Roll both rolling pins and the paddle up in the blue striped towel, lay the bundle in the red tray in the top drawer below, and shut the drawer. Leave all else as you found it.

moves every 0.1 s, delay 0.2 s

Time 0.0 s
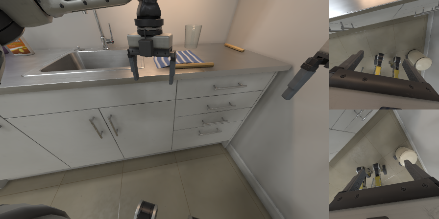C542 R594539302500600500597500476110e619496235 L493541332500600500597500476110e427496305

hold
R500498500 L500498500
R500494500e500494500 L500494500e500494500
R500487500e500487500 L500487500e500487500
R500481500e500481500 L500481500e500481500
R500477500e500478500 L500477500e500478500
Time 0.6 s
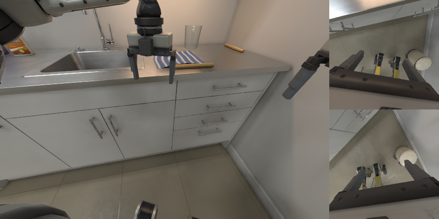C542 R594539302500600500597500476110e619497235 L492541332500600500597500476110e427497305

R500474500e499477500 L500474500e501476500
R500476500e499478500 L500476500e501478500
R500479500e500480500 L500479500e500480500
R500480500e500480500 L500480500e500480500
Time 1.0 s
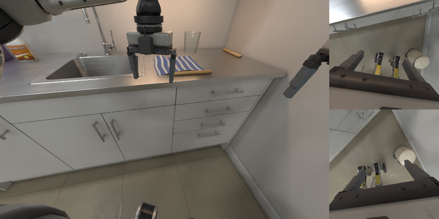C542 R594537302500600500597500476110e619496235 L492539333500600500597500476110e427496304

R500479500e500479500 L500479500e500479500
R500479500e500479500 L500479500e500479500
R500479500e500479500 L500479500e500479500
R500480500e500479500 L500480500e500480500
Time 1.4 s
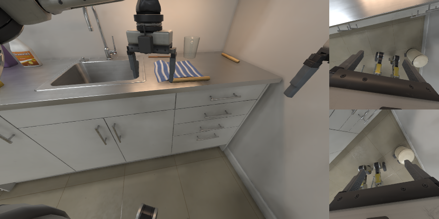C542 R594537302500600500597500476110e619496235 L492539333500600500597500476110e427496304

R500480500e500480500 L500481500e500480500
R500481500e500481500 L500482500e500480500
R500482500e500481500 L500481500e500480500
R500481500e500480500 L500480500e500481500
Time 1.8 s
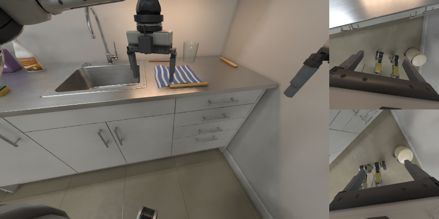C542 R594537302500600500597500476110e619497235 L492539333500600500597500476110e427497304

R500480500e500480500 L500480500e500481500
R500483500e501481500 L500483500e500481501
R500489500e502484500 L500489500e499484501
R500495500 L500496500
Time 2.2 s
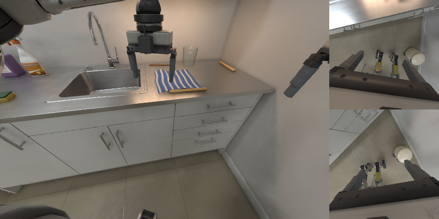C542 R594538302500600500597500476110e619496235 L492540333500600500597500476110e427496304

hold
hold
hold
hold
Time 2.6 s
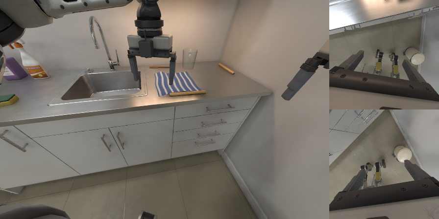C542 R594539302500600500597500476110e619496235 L492541332500600500597500476110e427497305

R484501502500508500487 L485499504504505498487
R467503505500515500475 L470499508507511497474
R458504506500518500500 L461500510508513496500
R459504506500519500488e484485516 L463500510509513496487
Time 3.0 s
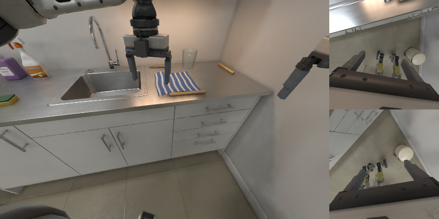C542 R588540303500600500594500466085e617495238 L486541334502600505595499469084e419498303

R461504506500519500500e482484516 L465500510509512496500
R460504505500519500487e481485517 L464499509509512496487
R460504505500519501500e480487518 L463500509508513496500
R463504505500517501500 L466500509508512497500
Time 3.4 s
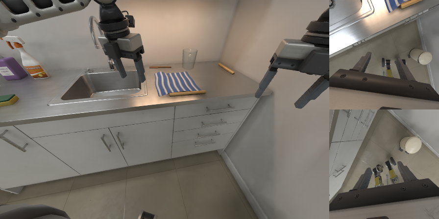C542 R570542305500600500581500441060e610488245 L471541338511598517587499451058e403505295

R477502504500511500500 L480500506505507498500
hold
R501500500 L501499500
hold
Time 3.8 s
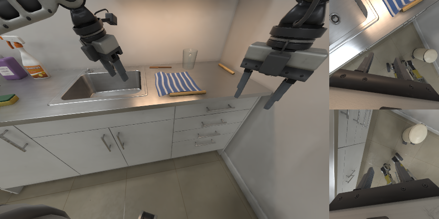C542 R560543307501600500569499428060e604485250 L461541341517596523581500441058e395510290

L499500500500500500500 B501500500
B510500500
B525500500
B538500500
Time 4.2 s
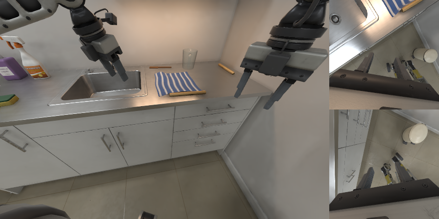C541 R560543307500600500570500428060e605486251 L461541341516596523581500441058e395510291

B543500500
B538500500
B524500500
B510500497
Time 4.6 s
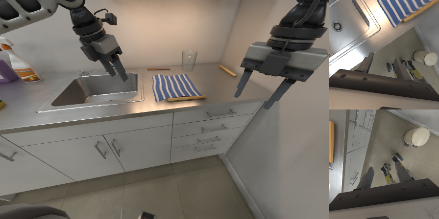C542 R560543307500600500570500428060e604485247 L461541341516596522581500441058e394510287

B509500490
B519500480
L502501502 B532499469
R502502503 B544498458
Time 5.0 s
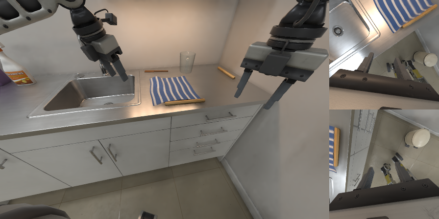C541 R560543307500600500570500428060e605486251 L461541341516596523581500441058e395510291

L502500501 B553498450
B559497444
B564496439
B566496437
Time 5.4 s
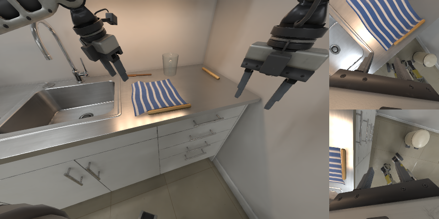C542 R560543307500600500570500428060e605486250 L462541341516596523581500441058e395510290

B565496437
L500500500 B563497439
B558497444
B551498450
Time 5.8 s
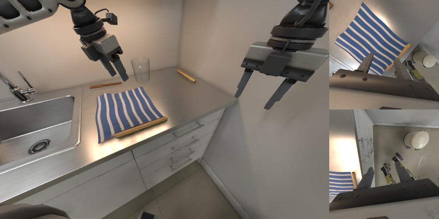C542 R560543307500600500570500428060e605486250 L462541341516596522581500441058e395510290

B543498459
B533499468
B522499479
B510500490
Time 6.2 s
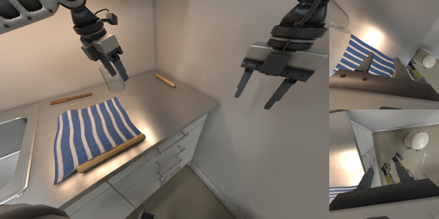C542 R560543306500600500570500428060e604485249 L462541341516596522581500441058e395509290

R499499499 L498499498
hold
hold
hold
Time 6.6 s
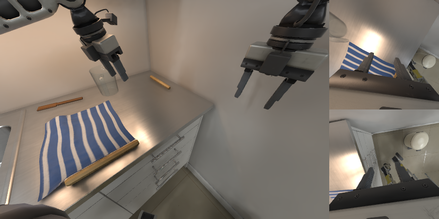C542 R560543307500600500570500428060e605486250 L461541341516596522581500441058e395510290

hold
hold
L478505503501500499500
L457511507
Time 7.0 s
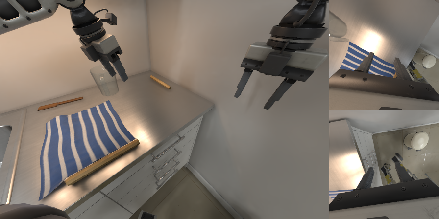C542 R560543307500600500570500428060e605486250 L461541341516596523581500441058e395510290

L446514508502500499500
L447514508502500499500
L448513508502500499500
L448513508
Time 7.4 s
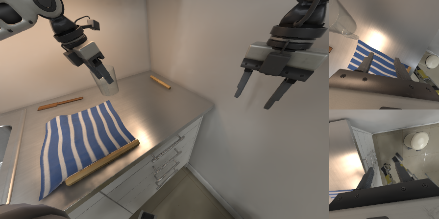C542 R560543307500600500570500428060e605486250 L444546344518595525581500441058e388516283

L448513508502499499500
L448513508
L448514509502500499500
L450515511502500499500
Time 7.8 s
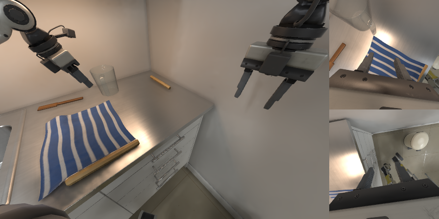C542 R560543307500600500570500428060e605486250 L421551347520594527581500442058e381524273

L452517513
L453519516502499500500
L454522519502499499500
L455523520502500499500
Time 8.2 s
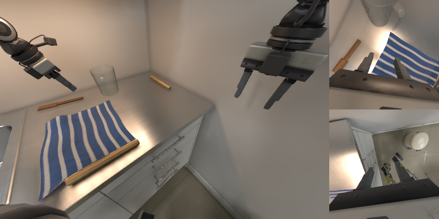C542 R560543307500600500570500428060e605486250 L397559353521593529581500442058e378527268

L457523521502500499500e507495516
L458523521e511494521
L462520519502499500500e512495524
L468517517
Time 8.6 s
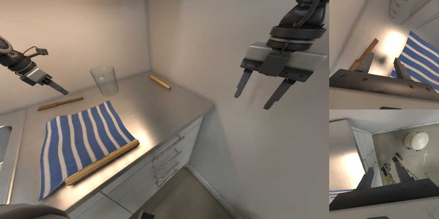C542 R560543307500600500570500428060e605486250 L378570362523592531582499442058e381526274

L473514515502500500500
L484509509
L494503503
hold
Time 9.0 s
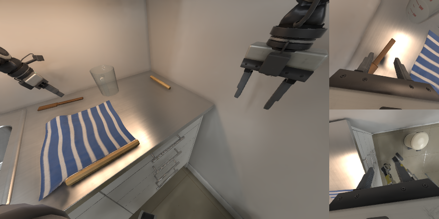C542 R560543307500600500570500428060e605486250 L367576367524591533582500442058e388526285

hold
L501513501500499500500
L503525502
L503528502500499500500
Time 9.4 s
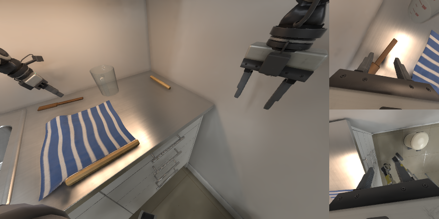C542 R560543307500600500570500428060e604486250 L367578367523591534582500443058e387527285

L502523501500499500500
L501516500
L501511500
L501506500
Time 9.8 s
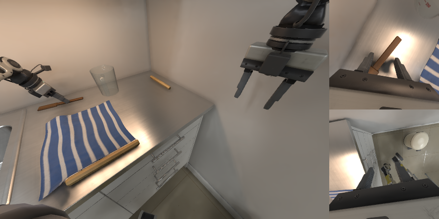C542 R560543307500600500570500428060e605486250 L368588368523591534583500444058e388530285

hold
hold
L500500500500500500460
L500500500500500500460
L500500500500500500460
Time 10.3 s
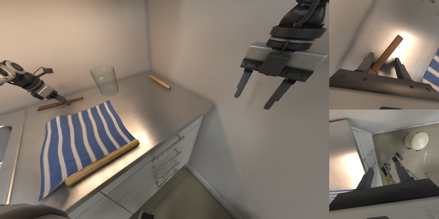C542 R560543307500600500570500428060e605486250 L368589368523591534583500444058e388531285

L499501500499500500472
hold
hold
hold
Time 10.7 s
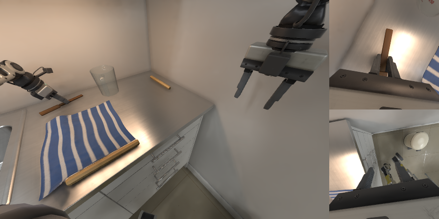C542 R560543307500600500570500428060e604486250 L368589368523591534583500444019e388531286

hold
L502485498
L506471495
L517467489500505500500
L529474482500511500500
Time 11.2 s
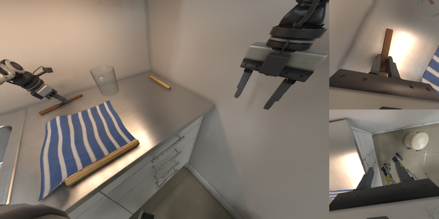C542 R560543307500600500570500428060e605486250 L369585367523591533583500444019e386529283

L540480477500516500500
L546484474500518499500
L549486473500519499500
L550487473500519499500
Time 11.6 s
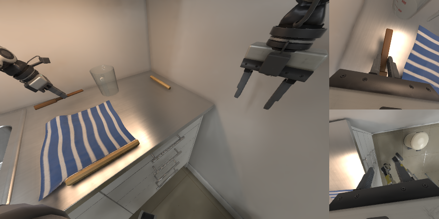C542 R560543307500600500570500428060e605486250 L382574359528592529572500430019e380528271

L551489476499520500500
L551490478499520500500
L553493481499519499500
L554494484500519499500
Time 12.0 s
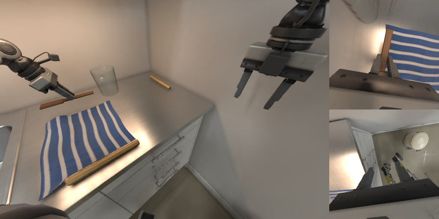C542 R560543307500600500570500428060e605486250 L400569350534591522553501415019e378529266

L556496487500519499500
Re500500499 L556497488500518500500e507492517
L556497489499518500500e510488521
L554496489500519500500
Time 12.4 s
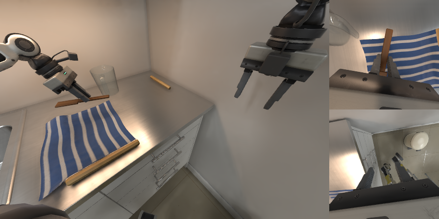C542 R560543307500600500570500428060e605486250 L423567343539591511527500404019e379528269

L555498489500519499500
L555498489500518499500
L554498489500518500500
L550497490500517500500
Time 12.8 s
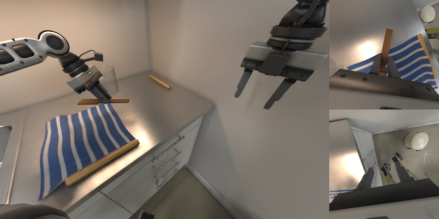C542 R560543307500600500570500428060e604485250 L450565337540591498496500400019e386523282

L532498494500511500500
hold
L500500500
hold
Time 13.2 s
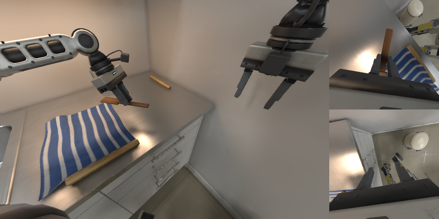C542 R560543307500600500570500428060e604485250 L467565334539592490476500403019e392520290

hold
B500500506
B500500515
B500500527
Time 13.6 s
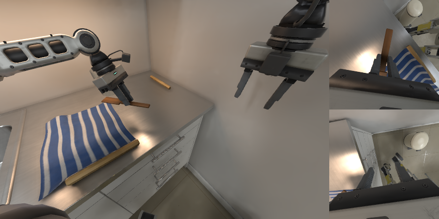C542 R560543307500600500570500428060e604485250 L467565334539592490476500403019e392521290

L499500500 B500500537
R499500500 B500500547
L499500499 B500500555
R499500501 B500500563
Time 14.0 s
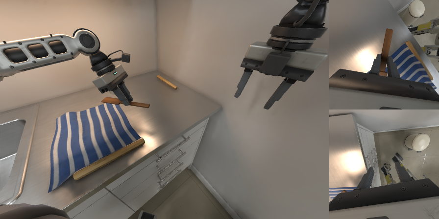C542 R560543307500600500570500428060e604485252 L467565334539592490476500403019e391521288

L499500500 B500500569
B500500574
L499500500 B500500578
B500500580
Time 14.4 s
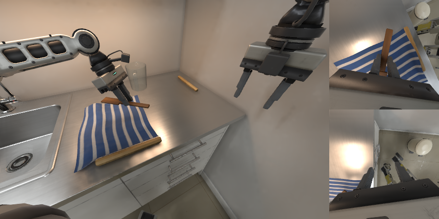C542 R560543307500600500570500428060e603485253 L467565333539592491476500403019e390521287

B500500580
B500500578
B500500575
B500500571
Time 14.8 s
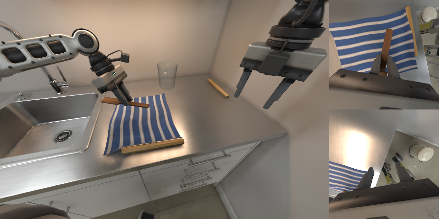C542 R560543307500600500570500428060e603485253 L467565333539592491476500403019e390521287

B500500565
B500500558
L501499500 B500500550
B500500540
